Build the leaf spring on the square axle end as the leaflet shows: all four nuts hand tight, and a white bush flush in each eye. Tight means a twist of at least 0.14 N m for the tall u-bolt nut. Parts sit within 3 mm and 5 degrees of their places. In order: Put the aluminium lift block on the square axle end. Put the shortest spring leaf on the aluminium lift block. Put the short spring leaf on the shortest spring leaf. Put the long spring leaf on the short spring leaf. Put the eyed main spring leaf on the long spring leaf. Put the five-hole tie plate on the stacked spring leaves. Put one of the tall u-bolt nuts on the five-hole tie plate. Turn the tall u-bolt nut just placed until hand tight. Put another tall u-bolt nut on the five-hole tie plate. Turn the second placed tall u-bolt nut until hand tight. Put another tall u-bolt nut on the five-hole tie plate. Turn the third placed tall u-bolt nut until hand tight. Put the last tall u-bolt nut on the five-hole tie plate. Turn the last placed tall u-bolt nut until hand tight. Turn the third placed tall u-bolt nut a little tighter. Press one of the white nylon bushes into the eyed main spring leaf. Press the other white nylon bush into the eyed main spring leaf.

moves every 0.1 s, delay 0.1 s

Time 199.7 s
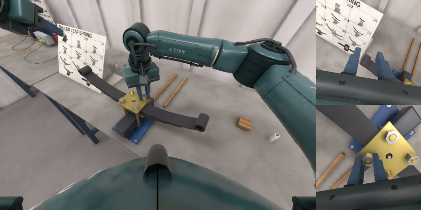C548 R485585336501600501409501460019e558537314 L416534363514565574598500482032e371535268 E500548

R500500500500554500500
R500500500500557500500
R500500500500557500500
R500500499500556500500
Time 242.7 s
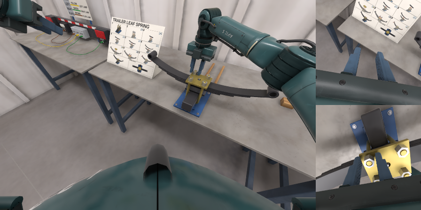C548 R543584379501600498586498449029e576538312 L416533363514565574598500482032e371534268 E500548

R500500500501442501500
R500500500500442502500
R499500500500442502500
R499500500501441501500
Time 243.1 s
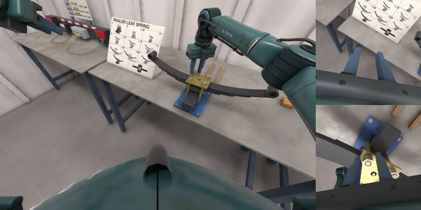C548 R543584379501600498594500533029e575537312 L416533363514565574598500482032e371534268 E500548

R500500499501441501500
R500500499500442502500
R500500500500441502500
R499500500500442501500
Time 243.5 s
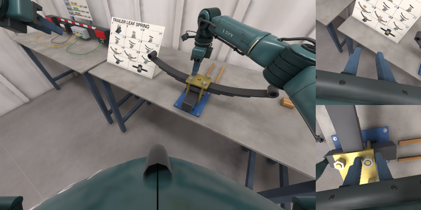C548 R543584378501600498535502594029e576537312 L416533363514565574598500482032e371534268 E500548

R500500499500442501500
R500500499500441501500
R501500500500442502500
R500500500500441502500
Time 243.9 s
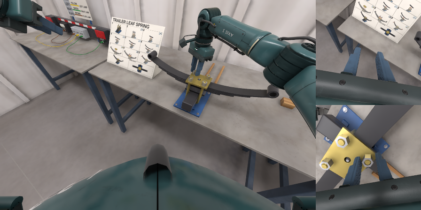C548 R543584378501600498451502587029e576536312 L416533363514565574598500482032e371534268 E500548

R500500499500441501500
R501500499501441501500
R501500500500443502500
R501500500500462501500
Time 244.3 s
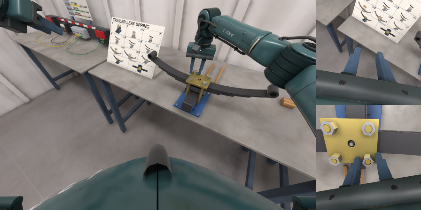C548 R543584378501600498402501518029e577536311 L416533363514565574598500482032e371534268 E500548

R500500500500485500471
hold
R500500500500501500500
R500500500500520499500
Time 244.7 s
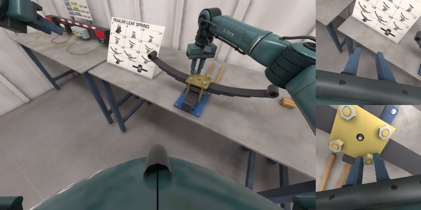C548 R543584378501600498401501483019e577536312 L416533363514565574598500482032e371534268 E500548

R500500500500543499500
R500500500500555499500
R499500500500558499500
R499500501499559498500
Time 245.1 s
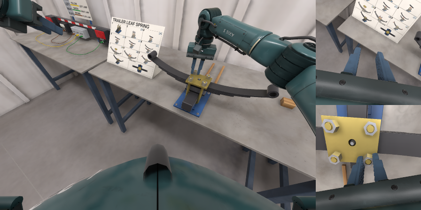C548 R543584378501600498406501535018e577536311 L416533363514565574598500482032e371534268 E500548

R499500501499558498500
R499500501500558498500
R499500501500558498500
R499500502499559498500
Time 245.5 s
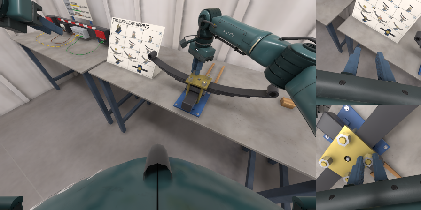C548 R543584378501600498466502594018e577536312 L416533363514565575598500482032e371534268 E500548

R499500502499559498500
R499500502500558498500
R499500503500559499500
R499500503500559499500
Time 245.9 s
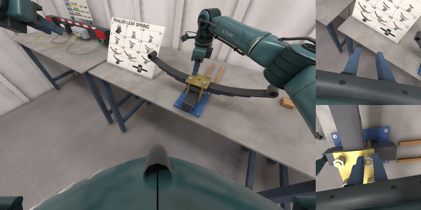C548 R543584378501600498550501586019e576536312 L416533363514565575598500482032e371534269 E500548

R500500503500559499500
R500500503500558499500
R500500503500559498500
R501500503500559498500
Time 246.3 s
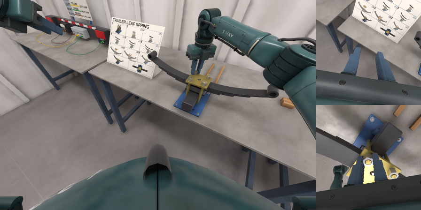C548 R543584378501600497598500517018e576537312 L416533363514565575598500482032e371534269 E500548

R501500503501559498500
R501500503501559498500
R502500503500558498500
R502500502500559497500e498504501 Le500499500
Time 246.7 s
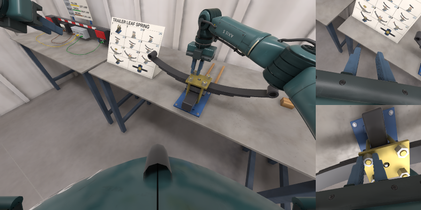C548 R543584378500600497576498435018e577537312 L416533363514565575598500482032e371534269 E500548

R502500502500559497500
R502500502500559497500
R502500501499557498500
R502500501499539498500
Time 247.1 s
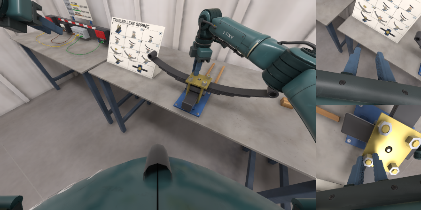C548 R543584378500600498500498400019e577539312 L416533363514565575598500482032e371534268 E500548

R502500501499517499500
hold
hold
R500500500500500500500
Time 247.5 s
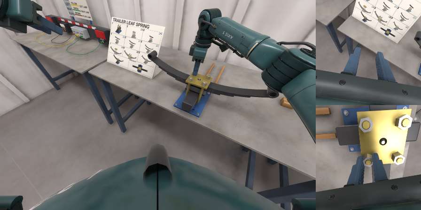C548 R543584378501600498465498406019e577539312 L416533363514565575598500482032e371534268 E500548

hold
hold
hold
R500500500500500500511
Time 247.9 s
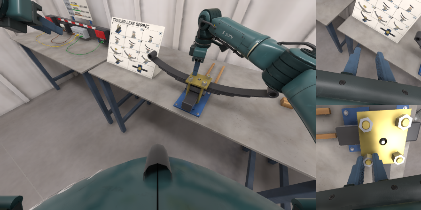C548 R543584378501600498465499407018e577539312 L416533363514565574598500482032e371534268 E500548

R501500501
R502500501499499500500
hold
hold
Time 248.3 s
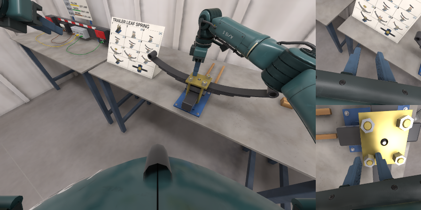C548 R544584378501600498465498406029e576539312 L416533363514565574598500482032e371534268 E500548

R500500500500485500500
R500500500501462501500
R500500501501446501500
R500500501500442501500
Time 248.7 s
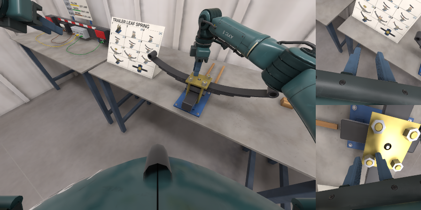C548 R544584378501600498501498400029e576538312 L416533363514565574598500482032e371534268 E500548

R499500501500442501500
R499500500500442502500
R500500500500441502500
R500500501501442502500
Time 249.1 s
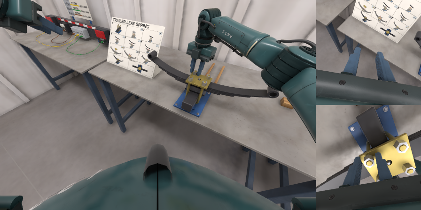C548 R543584378501600497577498437029e576538312 L416533363514565574598500482032e371534268 E500548

R499499501501442501500
R499499500501441501500
R499500500500441501500
R500500500500441502500
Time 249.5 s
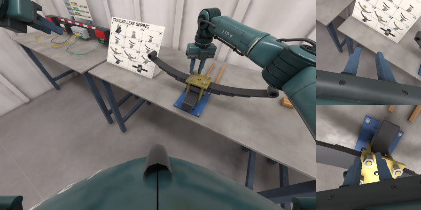C548 R543584379501600498598499519029e576537312 L416533363514565574598500482032e371534268 E500548

R499500500500442502500
R500500499500441502500
R500500499500441501500
R500500500501442501500
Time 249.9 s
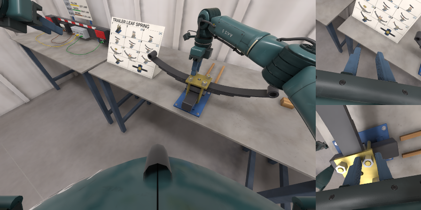C548 R543584378501600497549502587029e576537312 L416533363514565574598500482032e371534268 E500548

R500500500501442502500
R500500499500442502500
R500500499500441501500
R500500499500442501500
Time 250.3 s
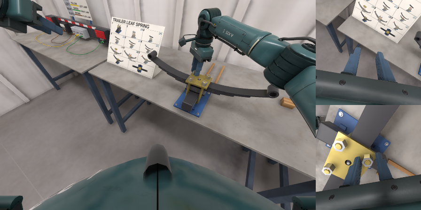C548 R543584378501600498465502594029e576536312 L416533363514565574598500482032e371534268 E500548

R500500500500441501500
R501500500500441502500
R500500500500442502500
R501500500500442501500
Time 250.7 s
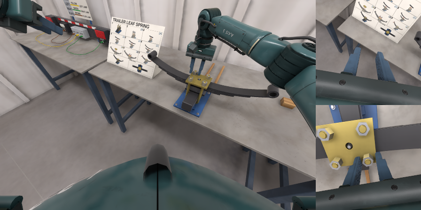C548 R543584378501600498406501533029e576536312 L416533363514565574598500482032e371534268 E500548

R500500500501457501500
R500500500500480501471
hold
hold
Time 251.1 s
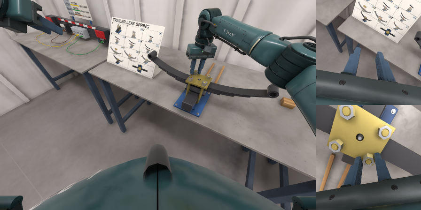C548 R543584378500600498401500483022e577536312 L416533363514565574598500482032e371534268 E500548

R500500500500515499500
R500500500500538499500
R500500500500554498500
R499500500500558498500
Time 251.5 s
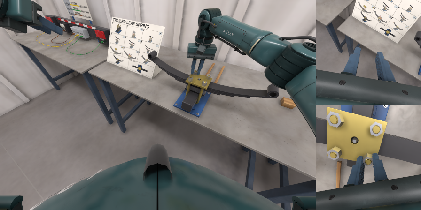C548 R543584378500600498402501519018e577536312 L416533363514565574598500482032e371534268 E500548

R499500500500558498500
R499500500499558498500
R499500501499558498500
R499500501499558498500
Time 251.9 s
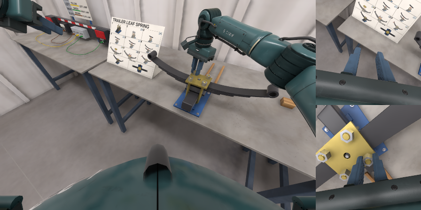C548 R543584378501600498452502587018e577536312 L416533363514565575598500482032e371534268 E500548

R498500501500558498500
R498500502500558498500
R499500502500558499500
R499500503500558499500
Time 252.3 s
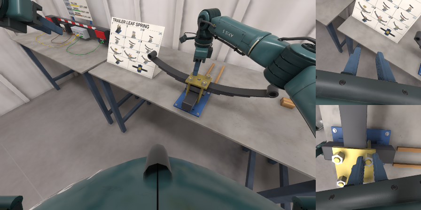C548 R543584378501600498535502594019e576536312 L416533363514565575598500482032e371534268 E500548

R499500503500559499500
R499500503500559499500
R500500503500559499500
R500500503500559498500
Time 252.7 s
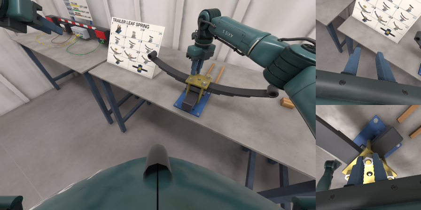C548 R543584378501600497594500535019e576537312 L416533363514565575598500482032e371534268 E500548

R501500503500559498500
R501500503501559498500
R501500503501549498500
R501500503501533499500
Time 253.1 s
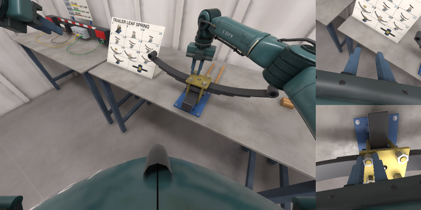C548 R543584378501600497588498453019e576537312 L416533363514565575598500482032e371534268 E500548

R501500503500523499500
R502500503500520499500
R502500503501515499500
R501500502501508499500
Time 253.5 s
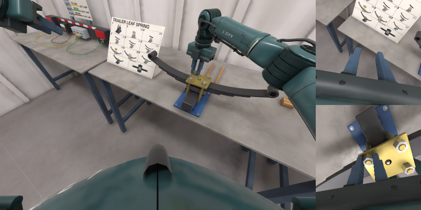C548 R543584378500600497568498427020e576537312 L416533363514565575598500482032e371534268 E500548

hold
hold
R500500500500500500500
hold
hold
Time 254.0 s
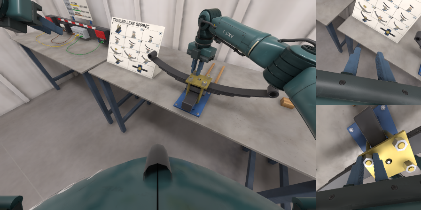C548 R543584378501600498565498424020e577537312 L416533363514565574598500482032e371534268 E500548

hold
R500500501500500500513
hold
R500500501
hold
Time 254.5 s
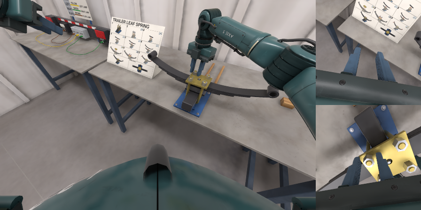C548 R543584378501600498565498424033e576537312 L416533363514565574598500482032e371534268 E500548

hold
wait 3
R500497500500491500500
R500494500500480500500
R500491500500466501500
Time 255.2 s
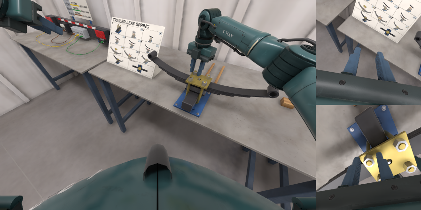C548 R543584378501600498569498428033e576537312 L416533363514565574598500482032e371534268 E500548

R500490500500456501500
R500488500501452501500
R501488500501450501500
R505490497500450501500
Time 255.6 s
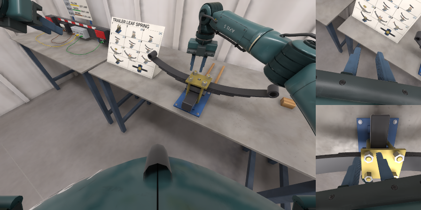C548 R543580378501600498598499479033e576534312 L416533363514565574598500482032e371534268 E500548

R509494495500450501500
R512496493501450501500
R514498492501451501500
R515498491501450501500
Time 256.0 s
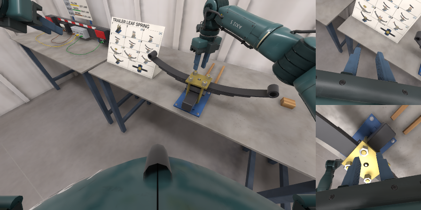C548 R547577376501600499586500551033e580533310 L416533363514565574598500482032e371534268 E500548

R515499491501450501500
R515499491501450501500
R515498491501452501500
R512498493501461500500
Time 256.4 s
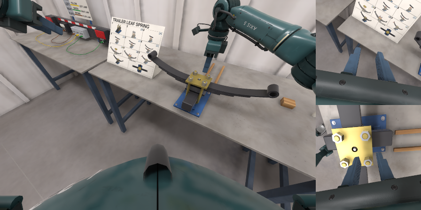C548 R553576373501600500529500596033e589533307 L416533363514565574598500482032e371534268 E500548

R508499495500473500500
R503500497500486500500
R501500499
hold
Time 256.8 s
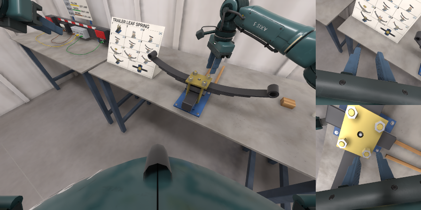C548 R557575370500600501487499599033e594534305 L416533363514565574598500482032e371534268 E500548

hold
R500503500 Le499495498
R500506499
R501511499
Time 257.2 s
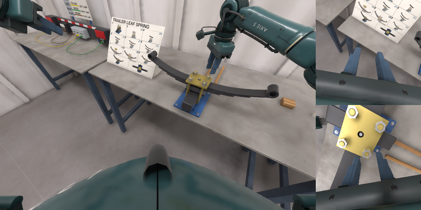C548 R557577370500600501486500599033e594534304 L416534363514565574598500482032e371534268 E500548

R501514499
R501513499
R500512499
R500509500
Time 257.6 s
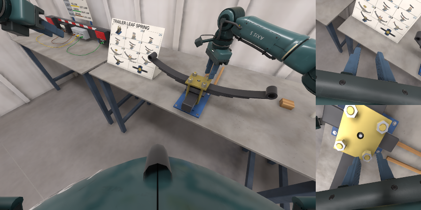C548 R557583370500600501486499599033e595537304 L416535363514565574598500482032e371535267 E500548

R500506501
R500503500
hold
hold
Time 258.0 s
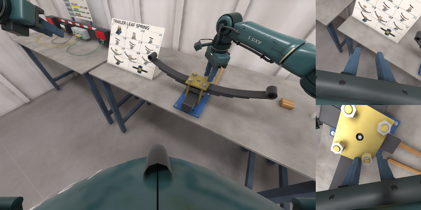C548 R557586370500600500486500599033e595538304 L416535363514565574598500482032e371535268 E500548

hold
R500500500500500500467
hold
hold
hold
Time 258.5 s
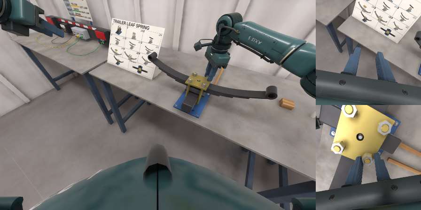C548 R557586370500600500486500599021e595538304 L416535363514565574598500482032e371535268 E500548

hold
hold
R500500502500513500500
R500500502500536500500
